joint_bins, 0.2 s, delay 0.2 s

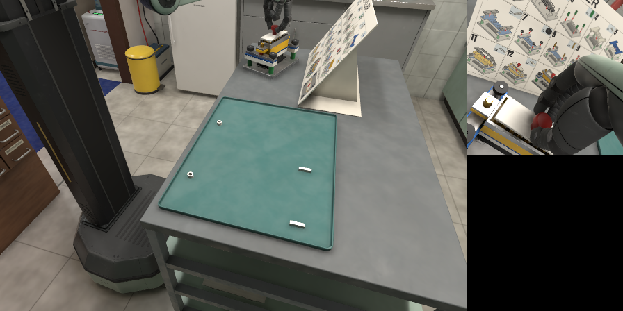R joints -59 26 87 -37 -100 65, 485 447 1030, 0 0 -100, 96 -29 0, 18, tips 20 37 148, 31 73 150, 8 74 150, -13 51 68. Torso joints 794. Camera 704 -603 1370, -24 69 -68, 94 34 1

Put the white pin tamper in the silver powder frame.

128 127 127 128 129 129 8 128 128 128 128 128 128 128 128 128 128 128 128 128
